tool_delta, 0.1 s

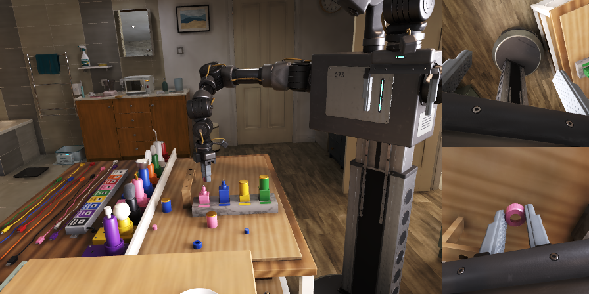R -84 509 1204, 0 100 0, 44 0 -90, 26. L 377 147 693, 0 100 0, -80 0 59, 110. Base. Camera 580, -2 30 95, 100 5 0

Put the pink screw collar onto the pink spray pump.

R477546472500500487475 L501500500 B500500500
